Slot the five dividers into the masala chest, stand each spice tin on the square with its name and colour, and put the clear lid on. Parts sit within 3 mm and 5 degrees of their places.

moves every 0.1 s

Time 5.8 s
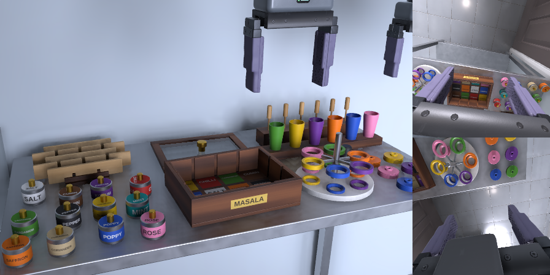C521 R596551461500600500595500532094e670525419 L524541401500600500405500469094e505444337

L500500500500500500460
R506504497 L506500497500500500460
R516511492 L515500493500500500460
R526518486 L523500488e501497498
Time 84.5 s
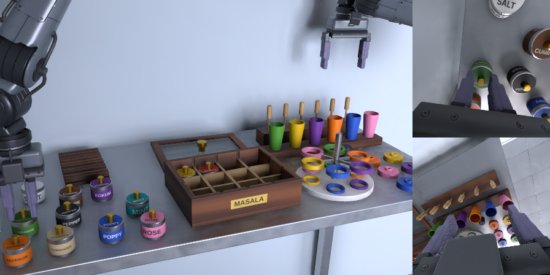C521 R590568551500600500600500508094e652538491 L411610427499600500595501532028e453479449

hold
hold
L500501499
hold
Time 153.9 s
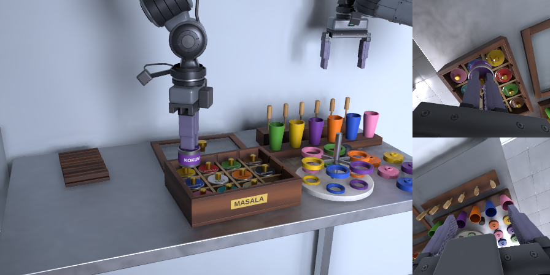C521 R590568551500600500600500508094e652538491 L490589460500600500529500596012e449453457

L551501498
L551503498
L551505498
L551506497
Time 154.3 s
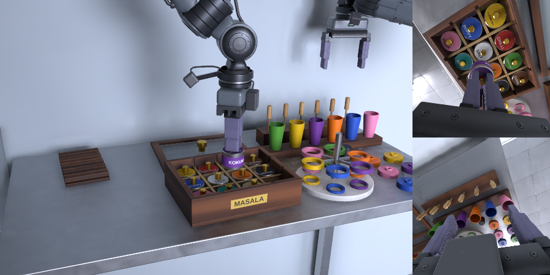C521 R590568551500600500600500508094e652538491 L513590459500600500529500596012e451469453

L550504497
L546502498
L533503498
L518505499
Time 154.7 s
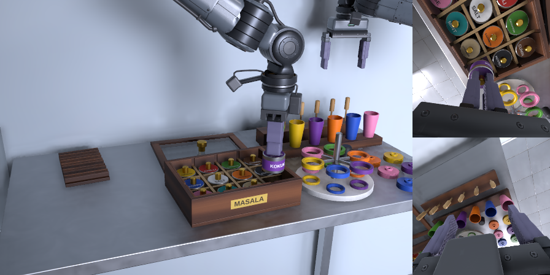C521 R590568550500600500600500508094e652538491 L531591458500600500529500596012e457487447

L506504500e503509502
hold
hold
hold
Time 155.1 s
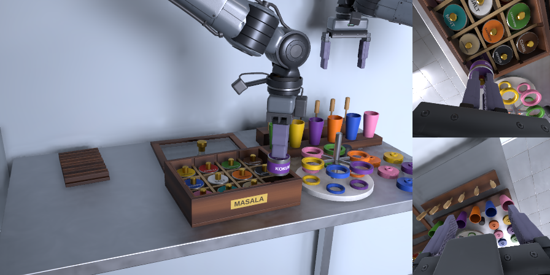C521 R590568551500600500600500508094e652538491 L534593458500600500529500596012e458490448

L500514500
L500528500500501500500
L501531500
L500527500
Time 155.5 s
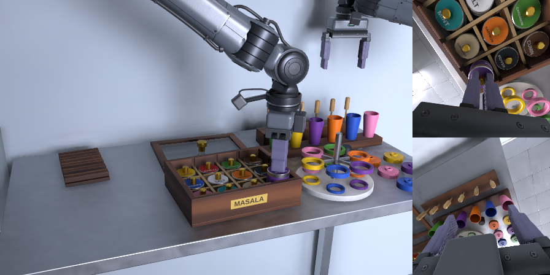C521 R590568550500600500600500508094e652538491 L534602458500600500530500596012e460495447

L500519501
L500510500500500500510
L499504500500500500507
hold
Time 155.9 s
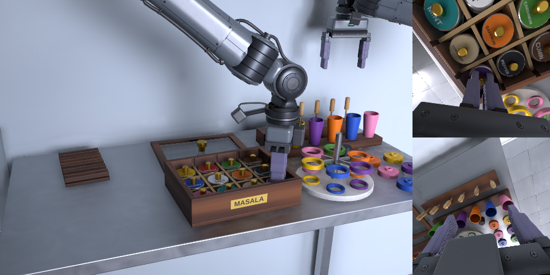C521 R590568551500600500600500508094e652538491 L534608458500600500530500596012e462498447

L499502500
hold
hold
hold
hold
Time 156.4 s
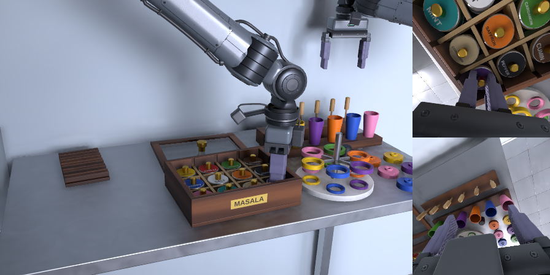C521 R590568550500600500600500508094e652538491 L533608458500600500530500596019e462498447

L500486500500500500531
L498473503
L490472515
L482478529
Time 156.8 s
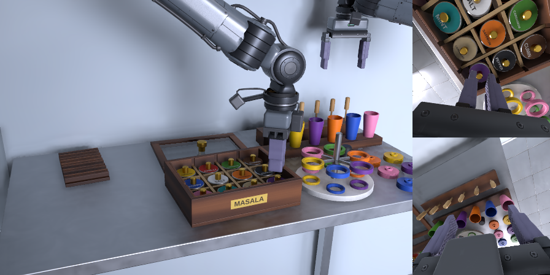C521 R590568550500600500600500508094e652538491 L532599461500600500530500596022e459492449

L476487538
L472496541
L470500543
L470500544
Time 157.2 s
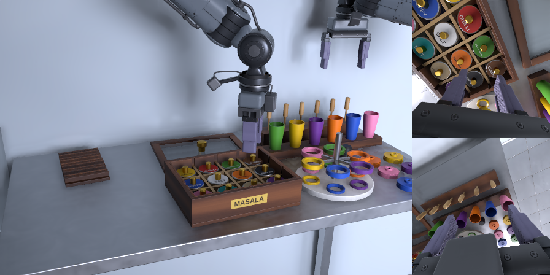C521 R590568550500600500600500508094e652538491 L520596479500600500530500596050e455486456

L471500544
L471500544
L471500544500499500500
L471500544
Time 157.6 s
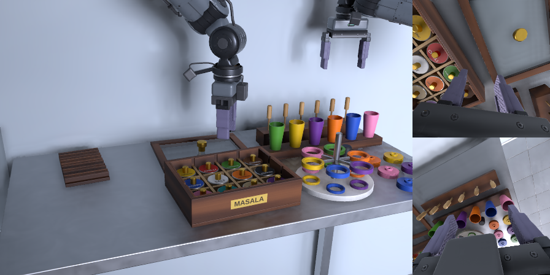C521 R590568551500600500600500508094e652538491 L506596498500600500529500596050e454484461

L472501543
L474501541
L480503532
L486506521
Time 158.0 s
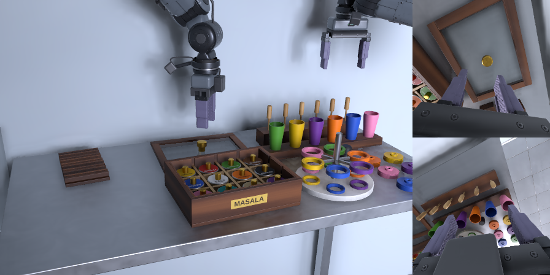C521 R590568551500600500600500508094e652538491 L495596515500600500529500596050e455487466

L493505510
hold
hold
hold
L500511500500500500492
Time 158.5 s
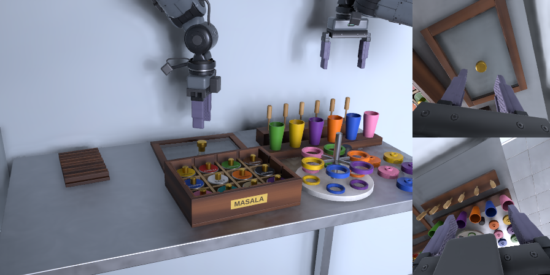C521 R590568551500600500600500508094e652538491 L493598518500600500529500596050e456488467

L500523500
L501530499
L500531500
L500526500
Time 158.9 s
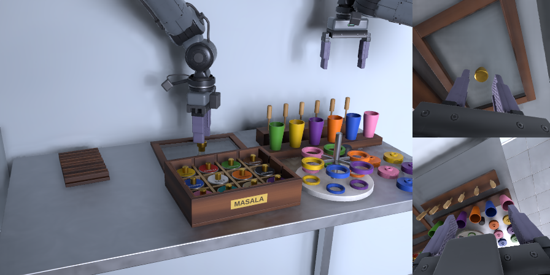C521 R590568550500600500600500508094e652538491 L493610518500600500529500596042e459495467

L500518500
L499509500
hold
hold
L500500500500500500460
